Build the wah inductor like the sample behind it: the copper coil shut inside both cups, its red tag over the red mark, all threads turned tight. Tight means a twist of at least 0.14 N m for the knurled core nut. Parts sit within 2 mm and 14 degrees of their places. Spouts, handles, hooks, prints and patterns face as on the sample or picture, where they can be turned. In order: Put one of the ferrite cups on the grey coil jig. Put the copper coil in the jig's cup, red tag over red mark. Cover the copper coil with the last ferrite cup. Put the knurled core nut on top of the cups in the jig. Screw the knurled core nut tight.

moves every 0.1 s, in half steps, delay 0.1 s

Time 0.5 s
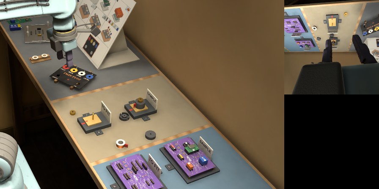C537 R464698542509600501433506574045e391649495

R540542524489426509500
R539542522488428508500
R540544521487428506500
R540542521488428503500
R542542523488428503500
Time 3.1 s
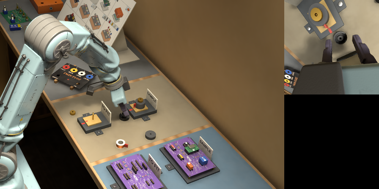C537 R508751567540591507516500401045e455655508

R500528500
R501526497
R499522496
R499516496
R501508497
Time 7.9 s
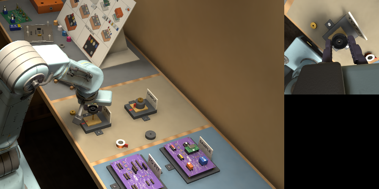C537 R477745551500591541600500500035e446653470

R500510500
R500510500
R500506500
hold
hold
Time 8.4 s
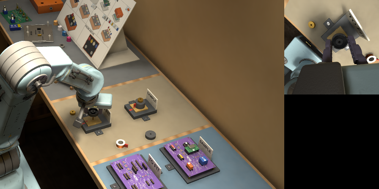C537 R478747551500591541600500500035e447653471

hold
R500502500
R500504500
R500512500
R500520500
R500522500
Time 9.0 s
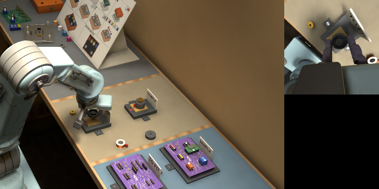C537 R478749551500591541600500500035e448653471

R500522500
R500518500
R500510500
hold
hold
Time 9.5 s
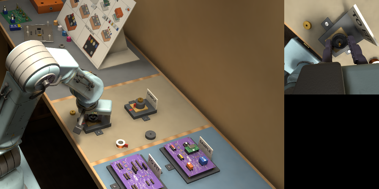C537 R478753551501591541600499500035e451654474

hold
R500502500500500500510
hold
hold
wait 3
R497498499
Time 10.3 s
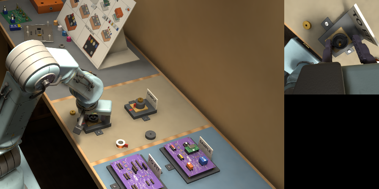C537 R478754551501591541600499500045e451654474

R494494499
R494480499
R497466499498498501500
R509450489496492501500
R525444476490482499500
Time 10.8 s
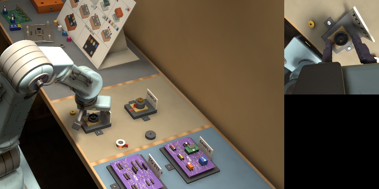C537 R477748550500592540600500501045e448653472

R546468453479468497500
R562500435471456495493
R570518428468450492500
R570520425467450490500
R569522430470454487500
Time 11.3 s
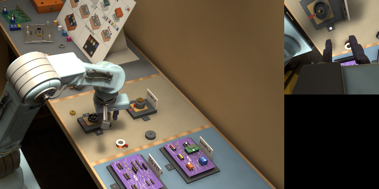C537 R492744534494598517593499537038e453656466

R563526439474458486500
R537530461485472491500
R516530485492488496500
R503520498
hold
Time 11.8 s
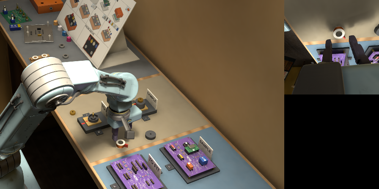C537 R503751524500600500581500559038e461659467

hold
hold
R502508499
R502518499
R502524499
R501524502
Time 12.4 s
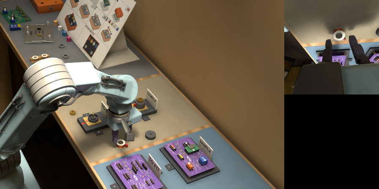C537 R503754523500600500581500559038e462660467

R503518501
R504512502
hold
R501502502
R500500500502500499487
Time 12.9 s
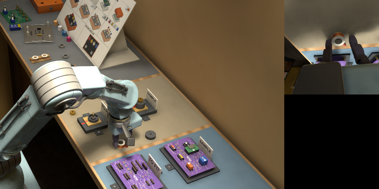C537 R503758524500600500581500559038e466662467

hold
hold
hold
hold
R500500500500500500495
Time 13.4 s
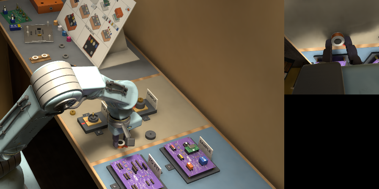C537 R503758524500600500581500559028e465662467

hold
hold
R498484501500502500500
R496470505500510500500
R488470515500534500500
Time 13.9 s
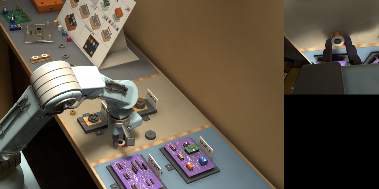C537 R503757524500600500581500559028e464661467

R483476525498558501500
R478480532498570501500
R478486532500572500500
R478488532500570500500
R478488532500570500500e475484538
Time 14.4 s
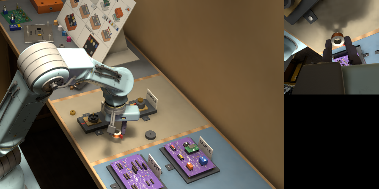C537 R499750530500600500599500511028e456655477

R478488532500570500500e475486535
R478488532500572500500e474486536
R478486532500572500500e473488535
R478486532500572500500e475492531
R478488532498572501500e478494529
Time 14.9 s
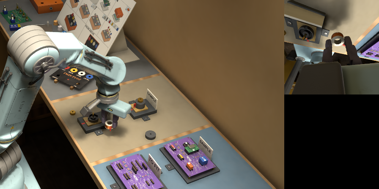C537 R492747539500600501584500446028e448651487

R478488532498572501500e480494528
R478488532500572500500e480494525
R478488532500572500500e483494521
R478488532500570500500e486496519
R479490530500570500500e488498518
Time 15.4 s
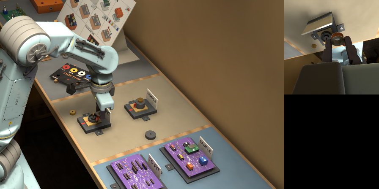C537 R486744548500600500531500405028e443649494

R484496523500554500500e494500513
R488502518500540500500e501502509
R494506509500520500500
R498506501500506500500
hold
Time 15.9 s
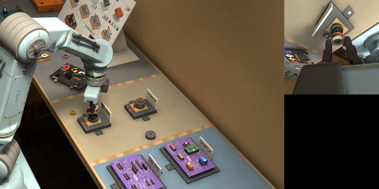C537 R482743554500600500487500401028e441649497

R500502500
hold
hold
R500504500500502500500
R502508499500504500500
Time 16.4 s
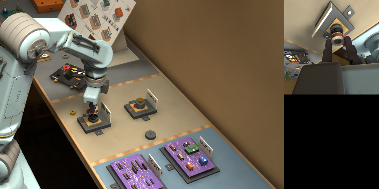C537 R482744554500600500487500401028e442649497

R502512499
R500516500
R500520500
R500522500
R500518500
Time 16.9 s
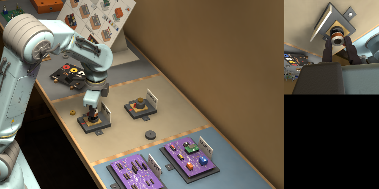C537 R482747553500600501485501401028e445650498

R500514500
R500512500
R498512501
hold
hold
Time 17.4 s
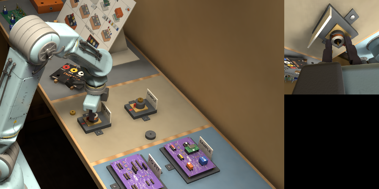C537 R482752554500600501485501401028e448651498

hold
R500500500500500500510
hold
hold
hold
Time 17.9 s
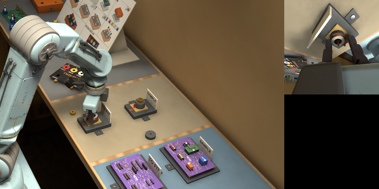C537 R482752554500600501485501401038e448651498

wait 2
R499498503500500500507
R502494506
R502480506
R504464502
R524454496498502494500
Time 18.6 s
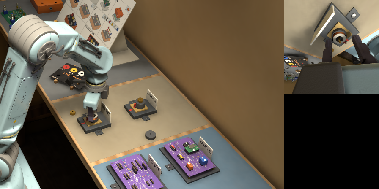C537 R483749555500600501485501401045e447651498

R551456490497504488500
R578478487497506481500
R597502484496506476500
R605514481495506474500
R608514479495506474500e553518501
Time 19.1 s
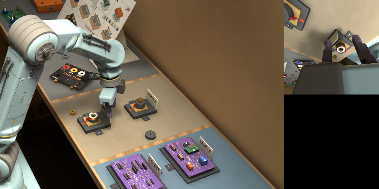C537 R504743551518598496480500402045e450652498

R607512480495506474500
R608514479494506473500
R592522483493506476500
R577530485496506479500
R545534492
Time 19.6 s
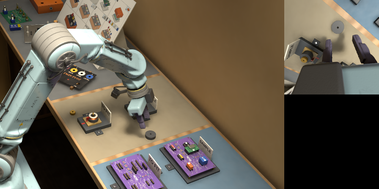C537 R528747546537592490475500403045e460656500

R518534498
R503522501499500498500
hold
hold
hold
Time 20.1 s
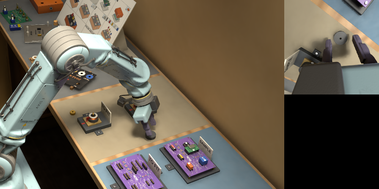C537 R532752545540591489475500403045e466659503

R502510499
R500520500
R500524500
R499522498
R499518496
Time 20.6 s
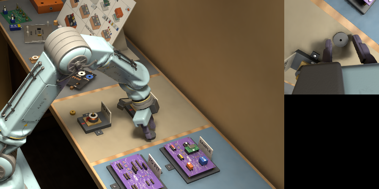C537 R532756545540591489475500403045e467660503

R499512496
R499506498
hold
hold
R500500500500500500484
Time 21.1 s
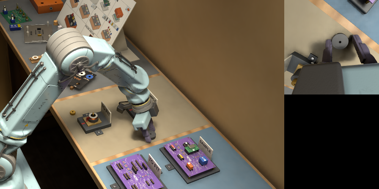C537 R532759544540591489475500403045e469661504

hold
hold
hold
hold
hold
R500500500500500500490
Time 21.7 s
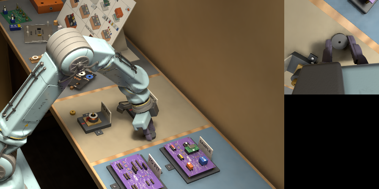C537 R532759544540591489475500403035e469661504

hold
hold
hold
hold
R500484500
R497464499
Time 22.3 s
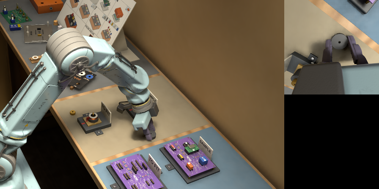C537 R532759544540591489475500403035e469661504

R481440503500496500500e462478479
R462428508500490500500
R432444514500484500500
R409468519500478500500
R398482520500474500500
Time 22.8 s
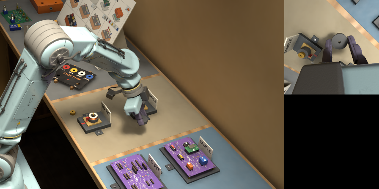C537 R518743547541591494486500401035e451652500

R396486521500474500500
R395488522501474502500
R398488520499476503500
R402492519498476501500
R409498519500478500500
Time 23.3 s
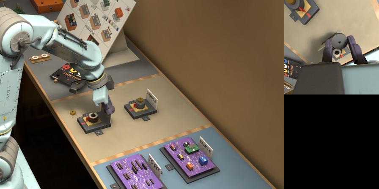C537 R493740552542591503508500400035e432647499

R439514514501486502500
R474526505501492502500
R497524502
R498510501500500500500
R500504500
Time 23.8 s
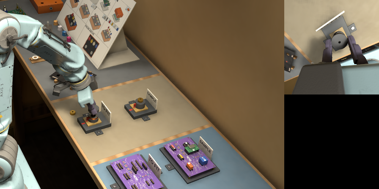C537 R482744555541591508518500402035e424646499

hold
hold
hold
R500502500500498500500
R499504498500496500500
R499508498500496500500
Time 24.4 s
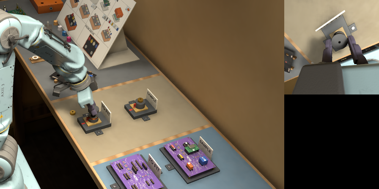C537 R482745555541591508518500402035e425647500

R499508498
R500508500
R500508500
hold
R500502500
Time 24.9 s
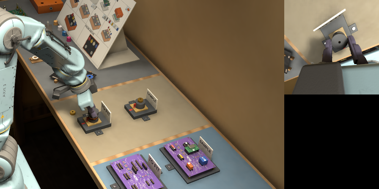C537 R482747554540591508519500402035e426647500

hold
hold
R500502500
R500504500
R500512500
R500518500
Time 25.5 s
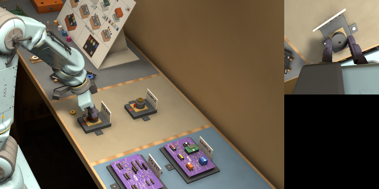C537 R482748554540591508519500402035e427647500

R500516500
R500510500
R500504500
hold
hold
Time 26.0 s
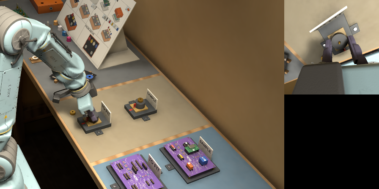C537 R482751554541591508519500402035e431647501

R500502500500500500510
hold
R500500500
hold
hold
hold
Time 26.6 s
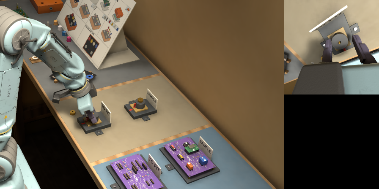C537 R482751554540591508519500402045e431647501

R499498503
R499494506
R499480506
R496468505501496502500
R486474507498482508500
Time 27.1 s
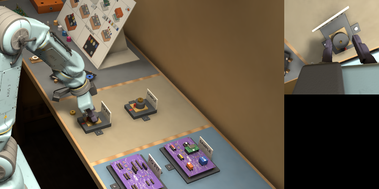C537 R482749555541591508519500402045e429647500

R476488511494468513500
R471494514494462516500
R465498516492456520500
R459500518490450521500
R456502517485444522484
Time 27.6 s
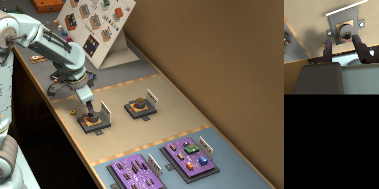C537 R474745559523596513551500414045e424646499

R453502516482438519500
R455510515479438519500e554506505
R457524514479442516500
R471534510483456511500
R483538507492478506500
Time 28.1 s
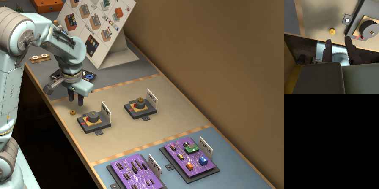C537 R462749563501600502588500453029e439649502

R496528501
hold
R500502500500500500500
hold
hold
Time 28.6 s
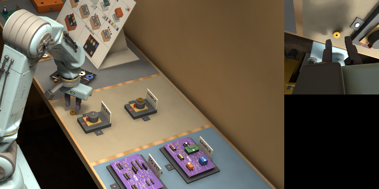C537 R460753563500600500591500458029e443650504

R500510500
R500520500
R500524500
R502522499
R503518498
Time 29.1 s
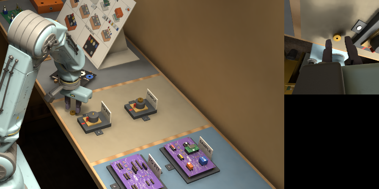C537 R460757564500600500591500458029e446651505

R503514498
R502508499
hold
hold
R500500500500500500471
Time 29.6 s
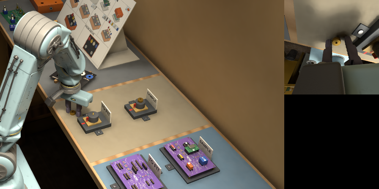C537 R461760563500600500591500458029e448652506

hold
hold
hold
hold
hold
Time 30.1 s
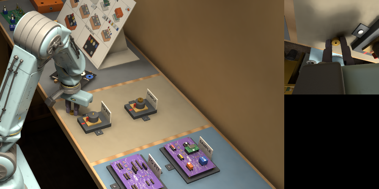C537 R461760563500600500591500458019e448652506

hold
hold
R500486500
R502472499500498500500
R512454492500486500500
R521446484500470500500
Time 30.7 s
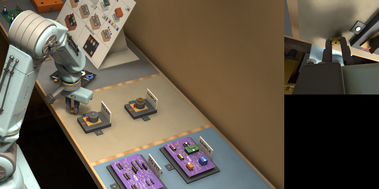C537 R461756563500600500592500460019e446651505

R531454475500454500500
R538472470500442500500
R544482469501438502500e501498473
R543484467500436500500
R545486466500434500500
